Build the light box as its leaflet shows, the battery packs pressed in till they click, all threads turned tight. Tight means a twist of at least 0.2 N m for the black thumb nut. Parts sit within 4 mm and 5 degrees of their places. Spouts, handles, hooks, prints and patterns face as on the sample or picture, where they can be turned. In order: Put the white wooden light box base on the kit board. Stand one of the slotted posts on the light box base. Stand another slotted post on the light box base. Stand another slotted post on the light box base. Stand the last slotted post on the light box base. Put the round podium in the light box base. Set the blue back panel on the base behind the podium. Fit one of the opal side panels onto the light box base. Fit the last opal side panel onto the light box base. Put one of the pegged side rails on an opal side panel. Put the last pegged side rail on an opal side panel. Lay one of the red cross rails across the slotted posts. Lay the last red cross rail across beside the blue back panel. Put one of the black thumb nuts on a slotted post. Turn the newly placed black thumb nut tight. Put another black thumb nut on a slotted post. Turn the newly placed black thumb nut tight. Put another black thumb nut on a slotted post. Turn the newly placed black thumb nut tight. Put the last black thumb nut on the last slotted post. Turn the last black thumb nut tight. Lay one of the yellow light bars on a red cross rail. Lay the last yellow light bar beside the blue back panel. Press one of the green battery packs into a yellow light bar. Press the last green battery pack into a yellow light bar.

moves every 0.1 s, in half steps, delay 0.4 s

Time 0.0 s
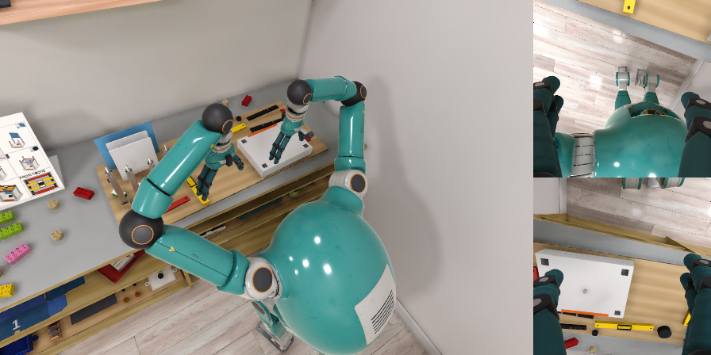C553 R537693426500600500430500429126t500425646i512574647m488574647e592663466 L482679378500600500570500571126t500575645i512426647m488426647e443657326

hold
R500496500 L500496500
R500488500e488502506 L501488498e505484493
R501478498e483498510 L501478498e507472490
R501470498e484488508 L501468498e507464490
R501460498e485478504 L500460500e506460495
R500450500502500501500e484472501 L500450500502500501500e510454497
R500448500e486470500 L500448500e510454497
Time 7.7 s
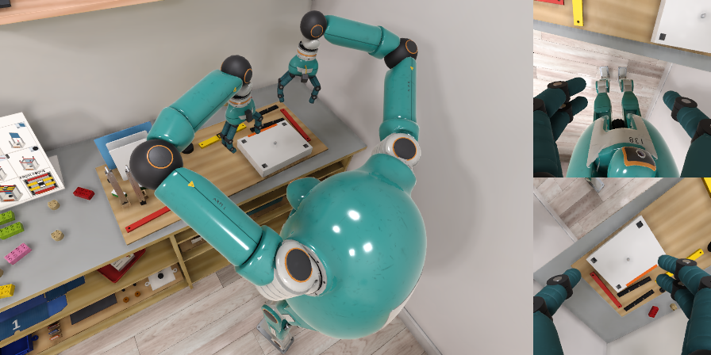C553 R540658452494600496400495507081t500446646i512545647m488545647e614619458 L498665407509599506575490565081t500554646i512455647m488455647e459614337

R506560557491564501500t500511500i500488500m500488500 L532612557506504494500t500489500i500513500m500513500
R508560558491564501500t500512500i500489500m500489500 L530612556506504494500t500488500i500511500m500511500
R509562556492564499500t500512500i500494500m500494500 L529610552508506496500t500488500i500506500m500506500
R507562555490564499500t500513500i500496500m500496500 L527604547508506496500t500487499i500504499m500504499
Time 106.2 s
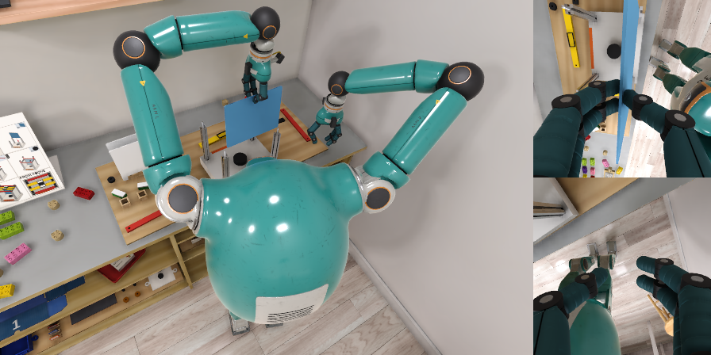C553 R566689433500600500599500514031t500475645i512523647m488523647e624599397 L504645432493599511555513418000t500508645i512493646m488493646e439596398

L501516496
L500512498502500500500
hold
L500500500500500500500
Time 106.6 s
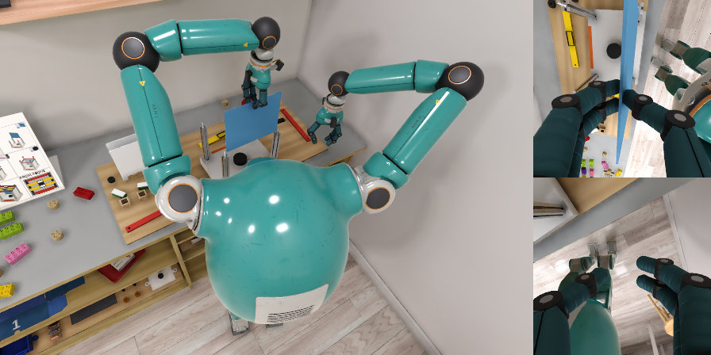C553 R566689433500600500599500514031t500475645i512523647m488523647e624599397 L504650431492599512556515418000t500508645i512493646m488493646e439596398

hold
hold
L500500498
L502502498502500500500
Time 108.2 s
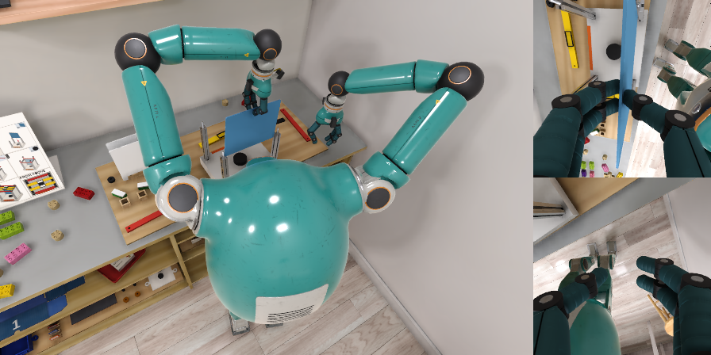C553 R566689433500600500599500514031t500475645i512523647m488523647e624599397 L504655430490599514555517418000t500508645i512493646m488494646e439598400

L500482500
L500490500
hold
hold
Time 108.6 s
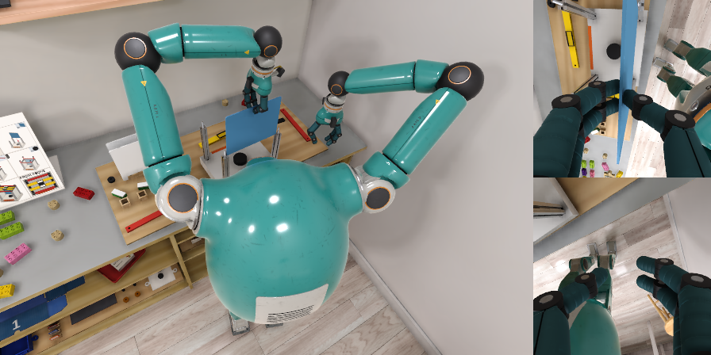C553 R566689433500600500599500514031t500475645i512523647m488523647e624599397 L504653430491599514555517418000t500508645i512493646m488494646e439597399

hold
hold
hold
hold
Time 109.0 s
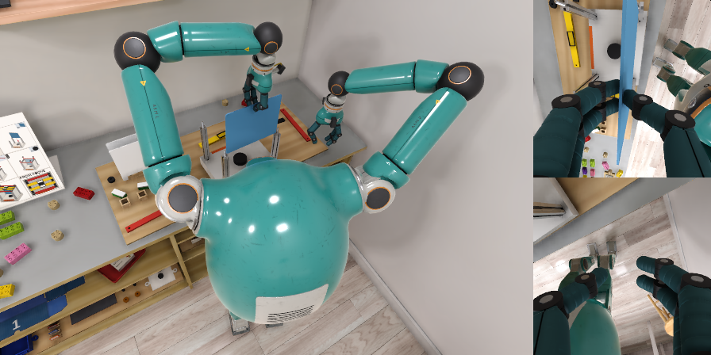C553 R566689433500600500599500514031t500475645i512523647m488523647e624599397 L504651430491599514555517418000t500508645i512493646m488494646e439596399

L500504502502502498500
L500508502e493498494
L500510500
L500508500500500498500
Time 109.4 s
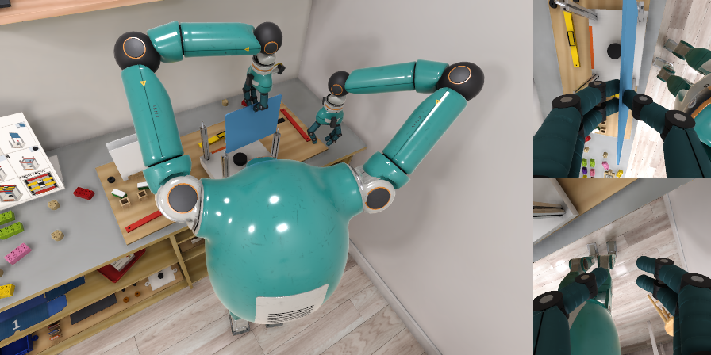C553 R566689433500600500599500514031t500475645i512523647m488523647e624599397 L504651430491599514555517418000t500508645i512493646m488494646e439596399

L500510500
L500508500
L500508500
L500510500
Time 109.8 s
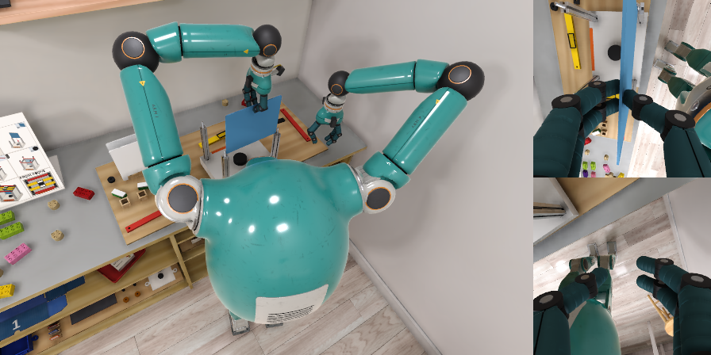C553 R566689433500600500599500514031t500475645i512523647m488523647e624599396 L504653430491598515555517418000t500508645i512493646m488494646e439596398

Lt500482491i500516492m500516492
hold
hold
L500510498
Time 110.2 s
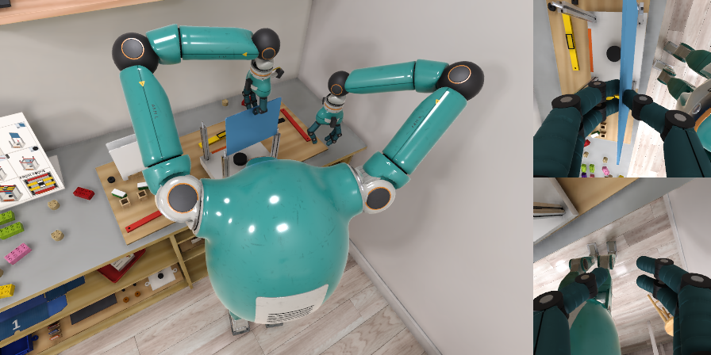C553 R566689433500600500599500514031t500475645i512523647m488523647e623599396 L504655430492599515555517418000t500508645i512493646m488494646e438597399

L500524498500502500500
L500540500
L500552500
L500562500
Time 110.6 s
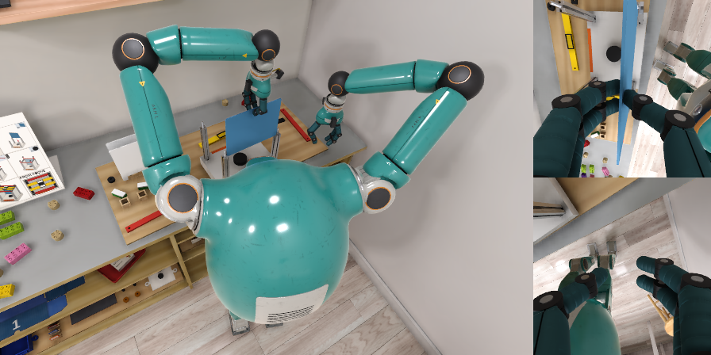C553 R566689433500600500599500514031t500475645i512523647m488523647e624599396 L504655430492599515555517418000t500508645i512493646m488494646e438597399

L498566500e502520517
L500568498e502520517
L500570498e504524519
L500570498e506526520
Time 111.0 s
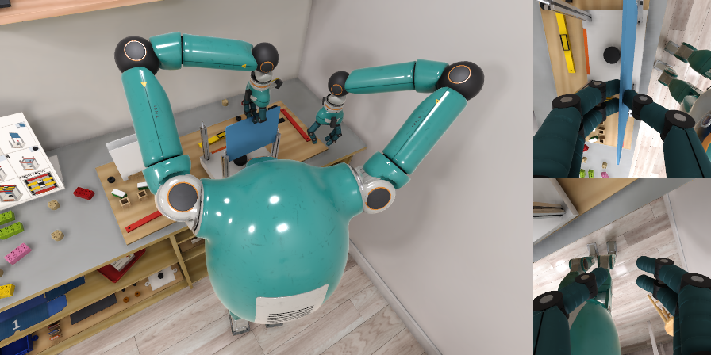C553 R566689433500600500599500514031t500475645i512523647m488523647e624599396 L504663430492599515554517418000t500508645i512493646m488494646e437600401

L500568500
L500562498498500500500
L500554500
L500540500
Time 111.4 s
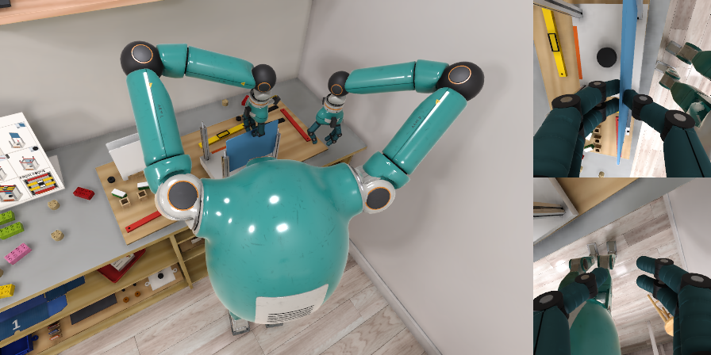C553 R566689433500600500599500514031t500475645i512523647m488523647e624599396 L504680430492598515554517418000t500508645i512493646m488494646e438605405

L500528498
L500518498
L498514500
hold
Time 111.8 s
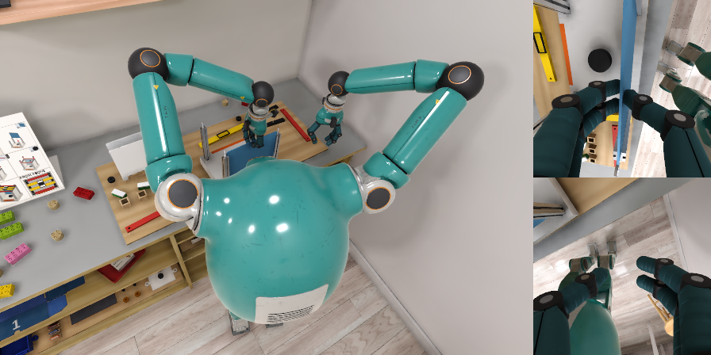C553 R566689433500600500599500514031t500475645i512523647m488523647e624599396 L504693431492599514554516418000t500508645i512493646m488494646e439612410

L500502500
hold
hold
Lt500491495i500508496m500508496
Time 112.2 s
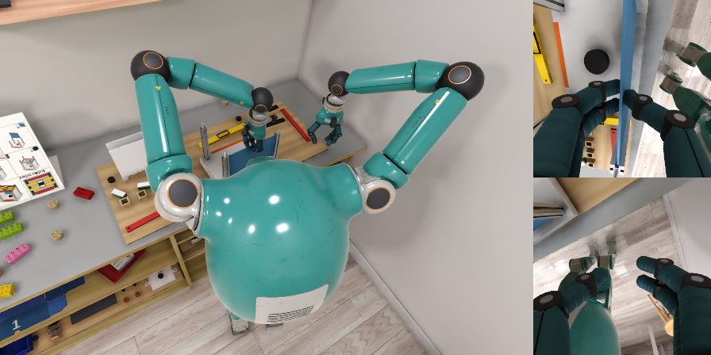C553 R566689433500600500599500514031t500475645i512523647m488523647e624599396 L504697430492599515554517418000t500508645i512493646m488494646e439614411

L500500500t500500499i500501500m500501500
Lt500502500i500499500m500499500
Lt500502500i500497500m500497500
Lt500503500i500496500m500496500
Lt500506500i500493500m500493500
hold
Li500496500
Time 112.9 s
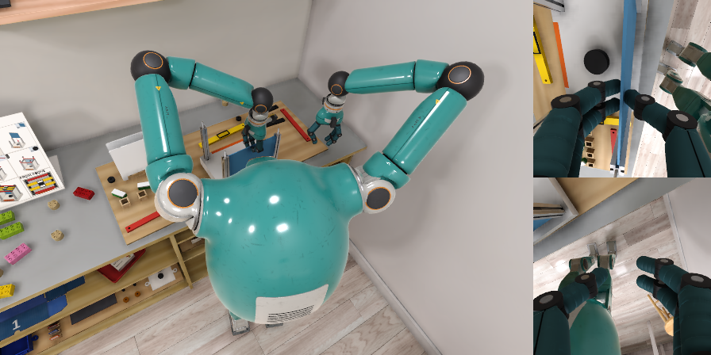C553 R566689433500600500599500514031t500475645i512523647m488523647e624599396 L504697430492599515554517418001t500510645i512492647m488492646e439614411

hold
L500498498
hold
hold
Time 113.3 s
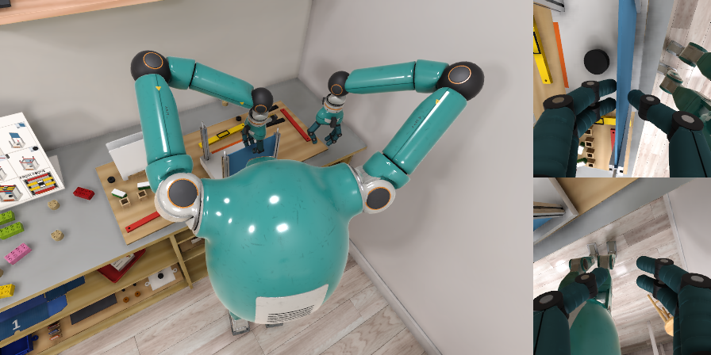C553 R566689433500600500599500514031t500475645i512523647m488523647e624599396 L504697430492599515554517418012t500515645i512486647m488486646e439614411

hold
L500480500t500499500i500502500m500502500
L498458500t500492498i500507498m500506498
L481440502t500497499i500503499m500502499e479468473
L458436503t500501500i500499500m500499500
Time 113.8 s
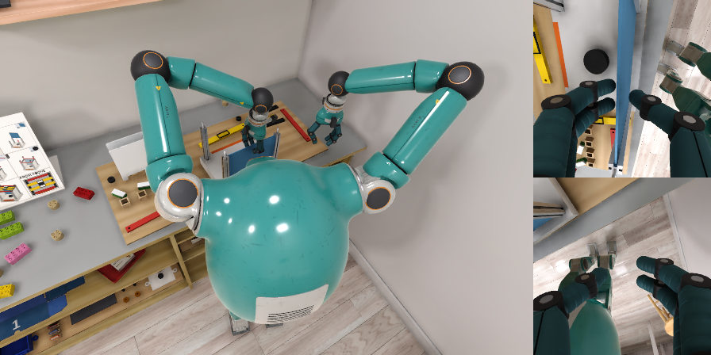C553 R566689433500600500599500514031t500475645i512523647m488523647e624599396 L504697430492599515554517418014t500516645i512485647m488485646e439614411

L421450503t500503501
L387470502m500498501
L371486503498500500500t500501501e390510431
L368492504e398516425
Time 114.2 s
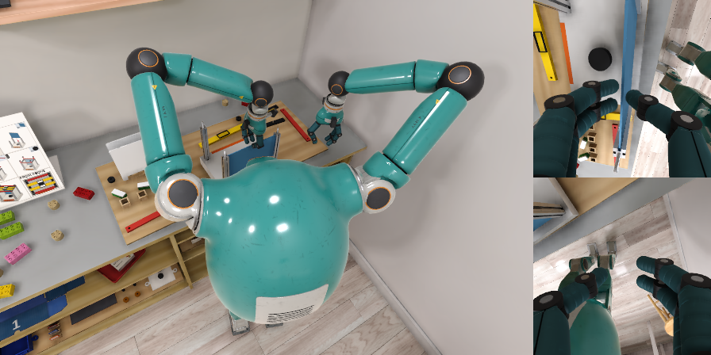C553 R566689433500600500599500514031t500475645i512523647m488523647e624599396 L504691430492599515554517418007t500513644i512488646m488488646e437610408

L370498505e407522420
L370500505e418526417
L371506503498500502500e428530417
L370510505e440528419
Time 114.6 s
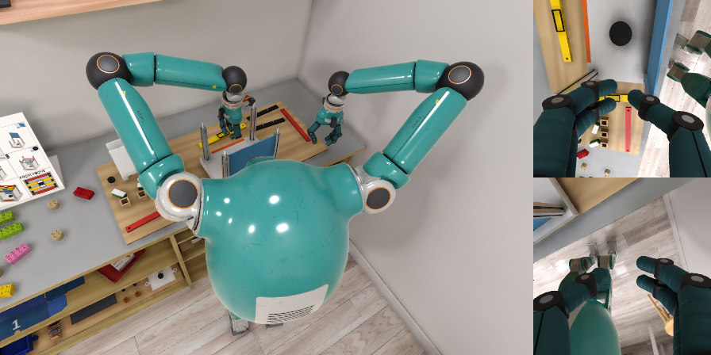C553 R566689433500600500599500514031t500475645i512523647m488523647e624599396 L482681431493599515554516418011t500515645i512486646m488486646e417609396

L370512505
L370516505498500500500
L372518505
L372524505
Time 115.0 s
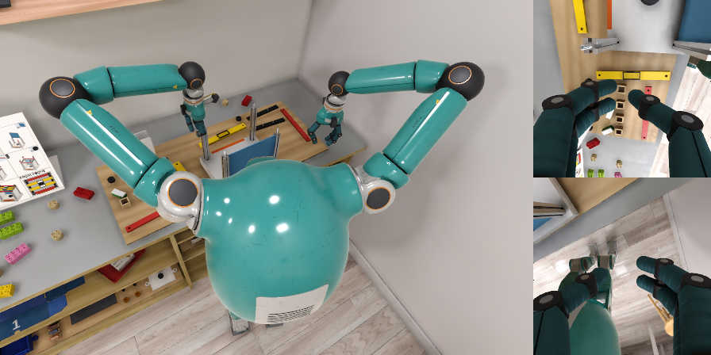C553 R566689433500600500599500514031t500475645i512523647m488523647e624599396 L453681431493599513554515417012t500515645i512486646m488486646e399615378

L376528504500500502500
L385532504
L405538504498500502500
L428540503e495510493
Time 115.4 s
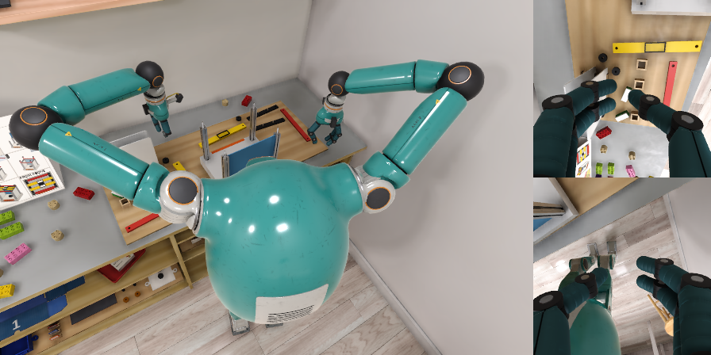C553 R566689433500600500599500514031t500475645i512523647m488523647e624599396 L425685432494599512555513417012t500515645i512486646m488486646e389622362

L456534503e498504498
L479526502e500502502
L494516501
hold
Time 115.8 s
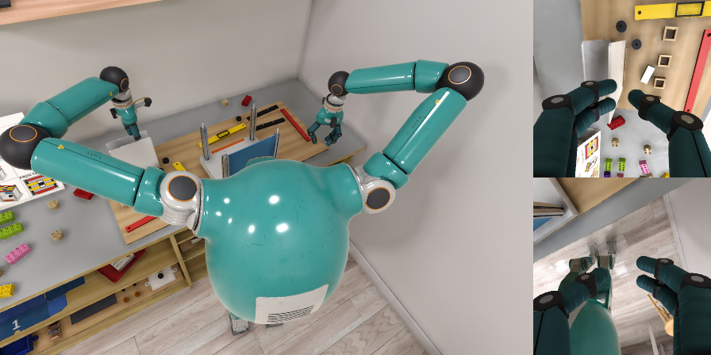C553 R566689433500600500599500514031t500475645i512523647m488523647e624599396 L401692433494599511555512417012t500515645i512486646m488486646e386626355

hold
hold
L499516506498500498500
L496530511497500497500
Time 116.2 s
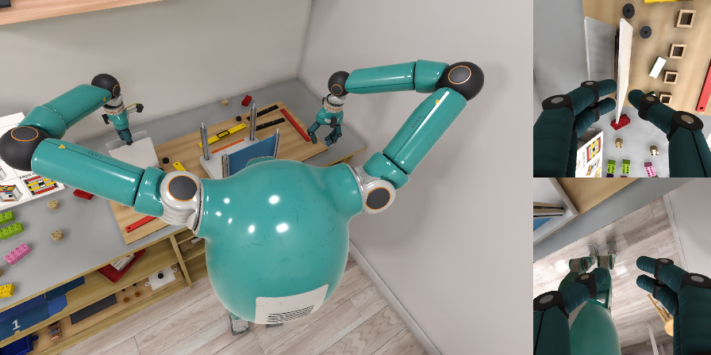C553 R566689433500600500599500514031t500475645i512523647m488523647e624599397 L395698433493599510554512417012t500515645i512486646m488486646e386627355

L496536511
L496532507
L499528504
L500522500
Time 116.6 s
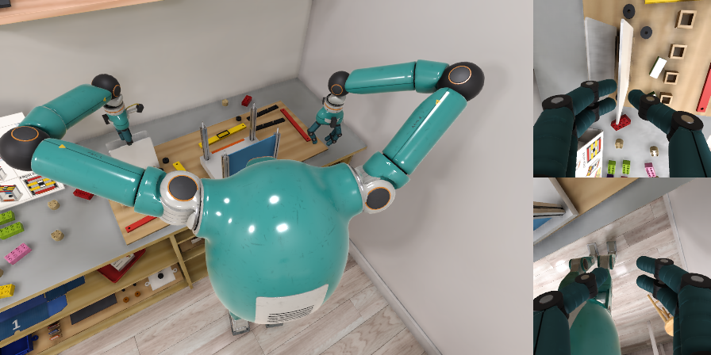C553 R566689433500600500599500514031t500475645i512523647m488523647e624599396 L395698433494599510555512417012t500515645i512486646m488486646e386627355

L500514500
hold
L500500500498500500500
hold
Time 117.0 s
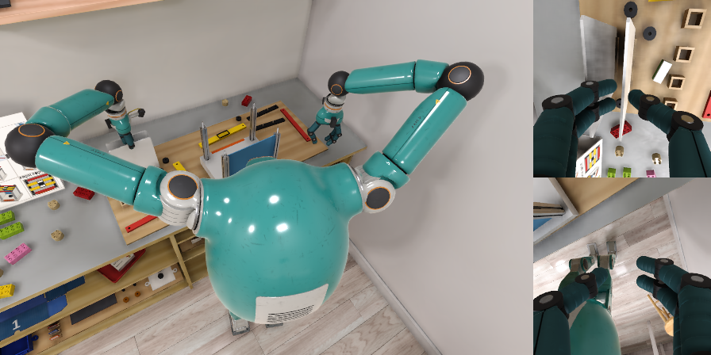C553 R566689433500600500599500514031t500475645i512523647m488523647e624599397 L394705435495599509555510417012t500515645i512486646m488486646e386629359

L500500500
hold
hold
hold
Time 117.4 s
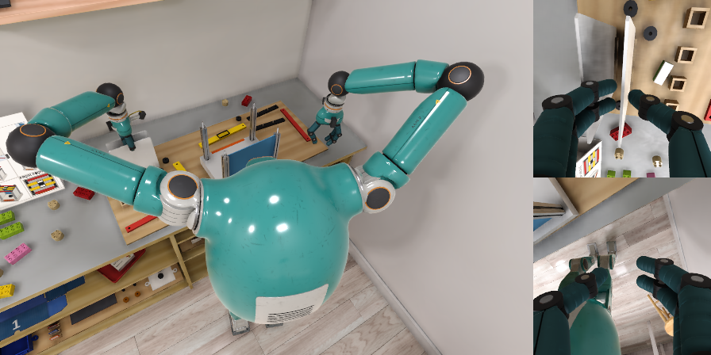C553 R566689433500600500599500514031t500475645i512523647m488523647e624599397 L394707435495599508555510417012t500515645i512486646m488486646e386630359

L498502500
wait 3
Lt500495500i500504500m500505500
hold
Lt500495500i500504500
Lt500495500i500504500m500505500
Lt500495500i500504500m500505500
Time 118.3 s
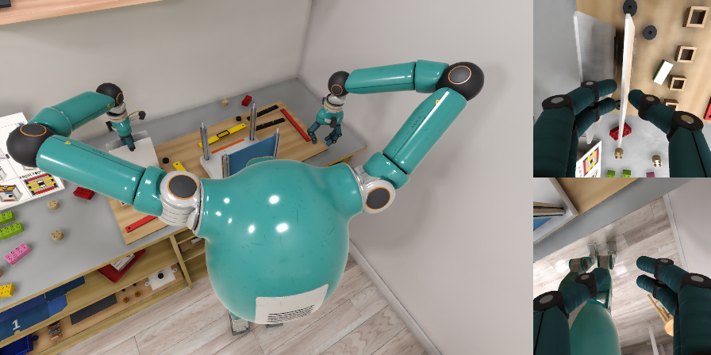C553 R566689433500600500599500514031t500475645i512523647m488523647e624599397 L394707435495600508555510417012t500515645i512486646m488486646e386630359

Lt500495500i500504500m500505500
Lt500499499i500501500m500501499
Lt500491495i500506497m500507496
Lt500484491i500512494m500513493
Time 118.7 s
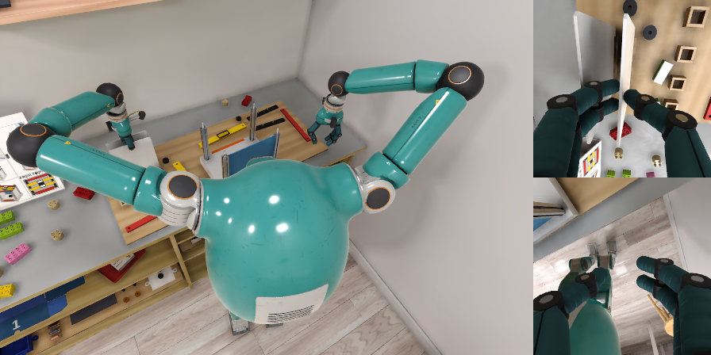C553 R566689433500600500599500514031t500475645i512523647m488523647e624599397 L394707435495600508555510417003t500510645i512490646m488490646e386630359

Lt500479488i500515492m500517492
hold
hold
hold
L500478500
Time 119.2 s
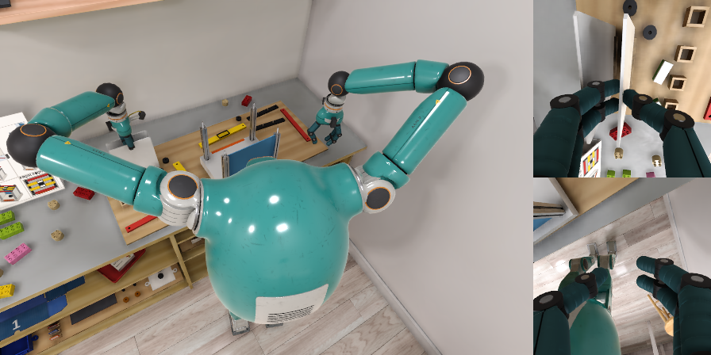C553 R566689433500600500599500514031t500475645i512523647m488523647e624599397 L394708435495600508555510417000t500507645i512492646m488492646e386630359

L502452500
L504424501
L506406501500496500500
L516390501500486500500
L529382500498478500500e512468503
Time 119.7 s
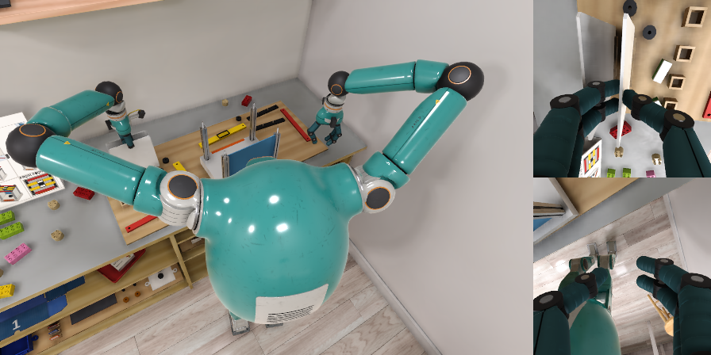C553 R566689433500600500599500514031t500475645i512523647m488523647e624599397 L394705435495600508555510417000t500507645i512493646m488493646e386630359

L545384500498468500500e517460514
L559388501498460498500
L576400500497454497500
L588408501498450500500
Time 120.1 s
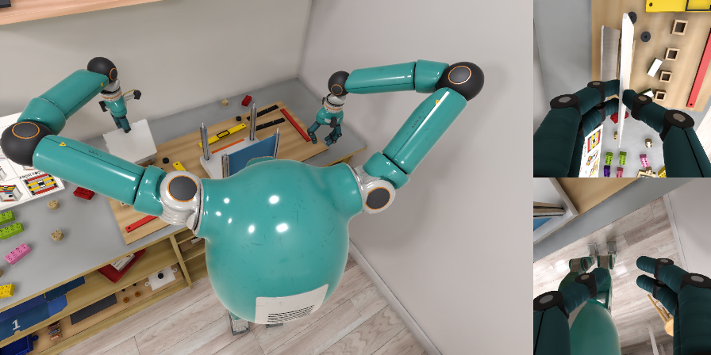C553 R566689433500600500599500514031t500475645i512523647m488523647e624599396 L396684435494600508560510421000t500507645i512493646m488493646e387626357

L598422499498444500500
L607432499498440500500
L613444498498436500500e549450547
L617454499498434502500e557448549
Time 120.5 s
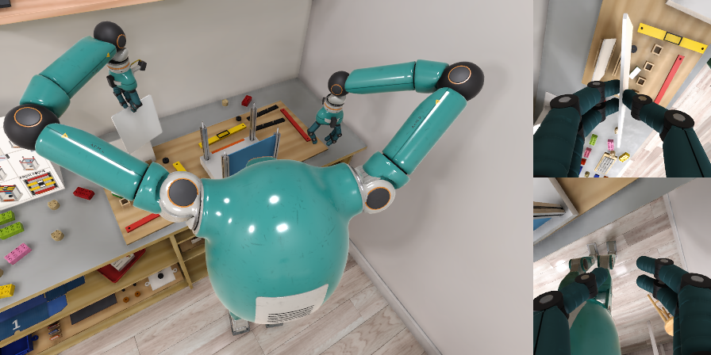C553 R566689433500600500599500514031t500475645i512523647m488523647e624599397 L410661435494600505581508442000t500507645i512493646m488493646e391618361

L619464499498434502500e560452546
L616476501500434502500e564456547
L611484499502436502500e565458539
L600496499500438502500e561468538
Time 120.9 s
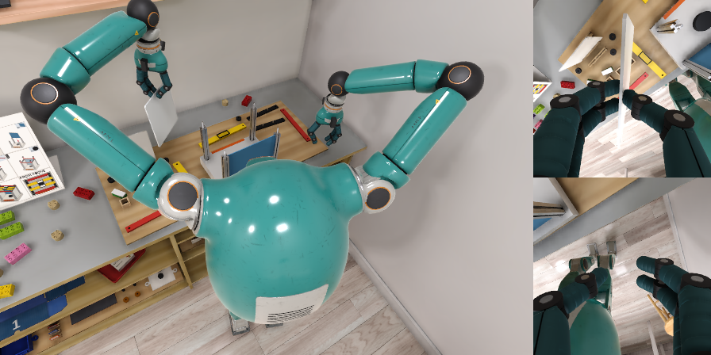C553 R566689433500600500599500514031t500475645i512523647m488523647e624599396 L433647434492600501598508483000t500507645i512493646m488493646e399608371

L580496497500448502500e554472526
L558508498500458502500
L537506500502472502500
L520510500500482502500
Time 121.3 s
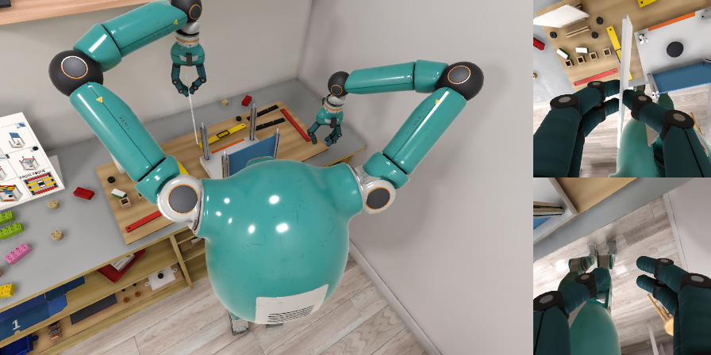C553 R566689433500600499599500514031t500475645i512523647m488523647e624599397 L455643434490599497597510524000t500507645i512493646m488493646e413599381

L508508500
L502502498500498498500
hold
hold
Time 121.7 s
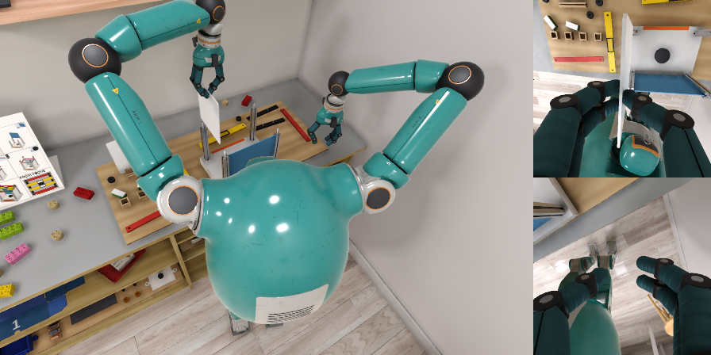C553 R566689433500600500599500514031t500475645i512523647m488523647e624599396 L469643434489599494584512553000t500507645i512493646m488493646e422594385

L500500500500500500500
hold
L502500498
L503502495
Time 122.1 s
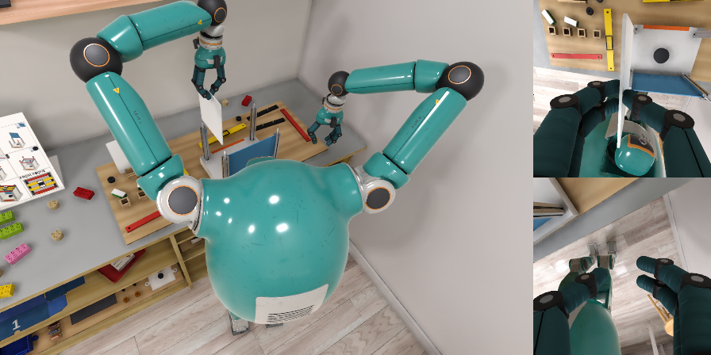C553 R566689433500600500599500514031t500475645i512523647m488523647e624599396 L470644434490599494582512555000t500507645i512493646m488493646e423594386

L506506493
L506510491
L504516493
L501524496
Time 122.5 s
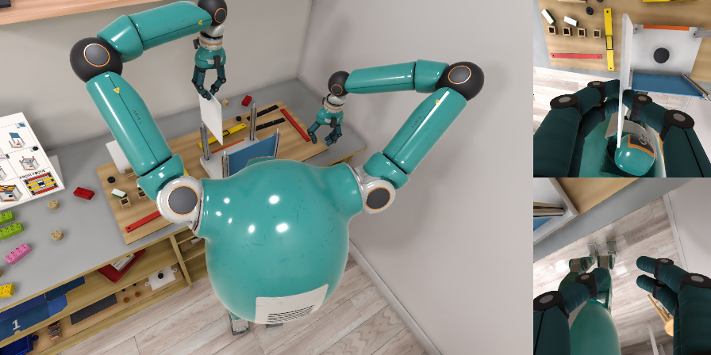C553 R566689433500600500599500514031t500475645i512523647m488523647e624599396 L470644433490599493582512555000t500507645i512493646m488493646e423594386

L498526498
L498524498
L500518500
L500514500
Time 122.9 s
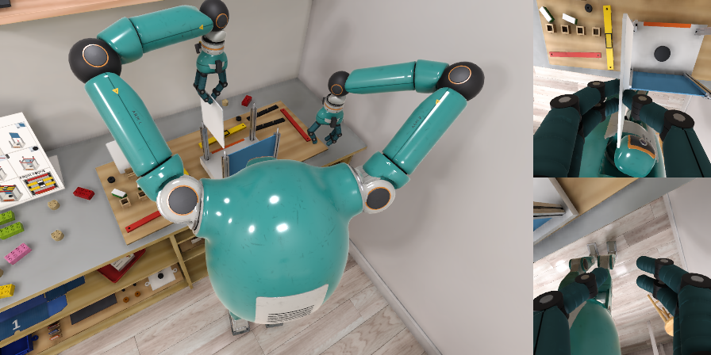C553 R566689433500600500599500514031t500475645i512523647m488523647e624599396 L471647432490599494582512555000t500507645i512493646m488493646e422594385

L500508500
hold
hold
hold
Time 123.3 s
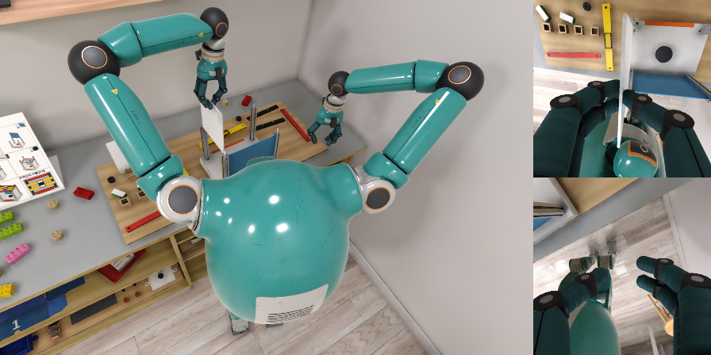C553 R566689433500600500599500514031t500475645i512523647m488523647e624599396 L471652432490599494582512555000t500507645i512493646m488493646e421596386

hold
hold
L500498502
hold
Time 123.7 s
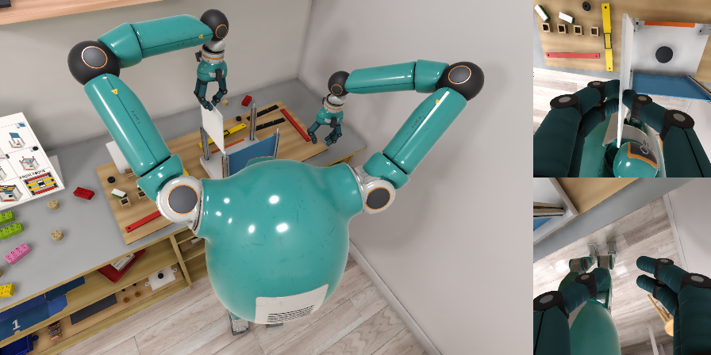C553 R566689433500600500599500514031t500475645i512523647m488523647e624599396 L471652432490599494582512555000t500507645i512493646m488493646e421596386

hold
hold
L502500500
L502502500
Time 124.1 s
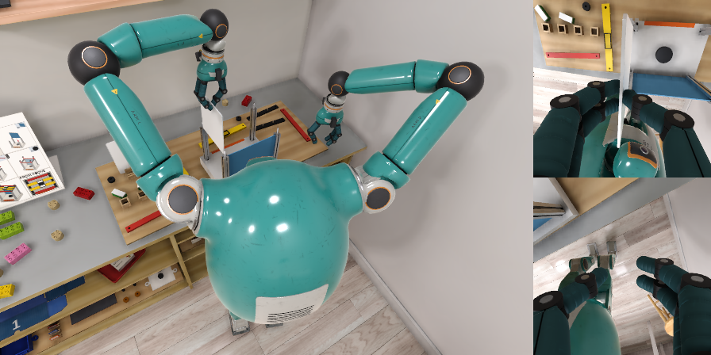C553 R566689433500600500599500514031t500475645i512523647m488523647e624599396 L471652432490599494582512555000t500507645i512493646m488493646e421596386

hold
L500504498t500481490i500515493m500516492
L500504498
L500506500
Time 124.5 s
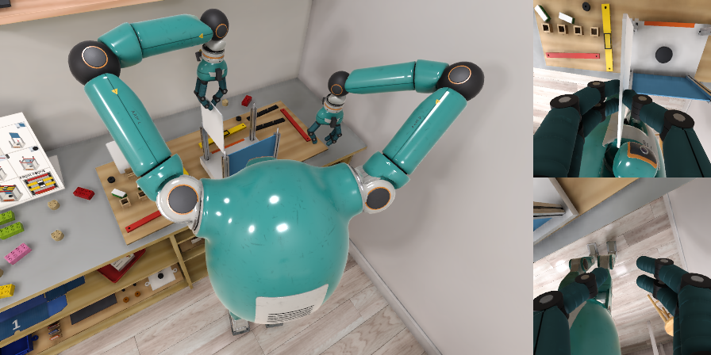C553 R566689433500600500599500514031t500475645i512523647m488523647e624599396 L471652432490599494582512555000t500507645i512493646m488493646e421596386

L500508500
L500512500
hold
L500506498
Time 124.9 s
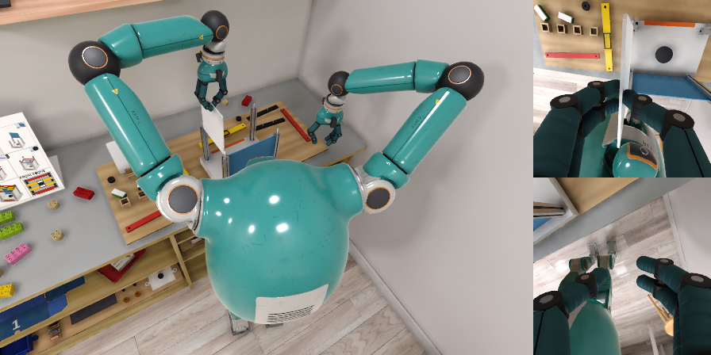C553 R566689433500600500599500514031t500475645i512523647m488523647e624599396 L471653432490599494582512555000t500507645i512493646m488493646e421596387

hold
hold
L500494498
L500484498e505492495
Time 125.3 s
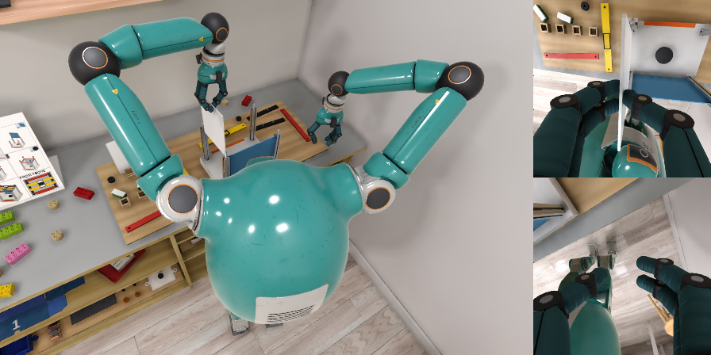C553 R566689433500600500599500514031t500475645i512523647m488523647e624599396 L471655432490599494582512555000t500507645i512493646m488493646e420597387

L500480500500502500500e506490493
L500482500
hold
hold
hold
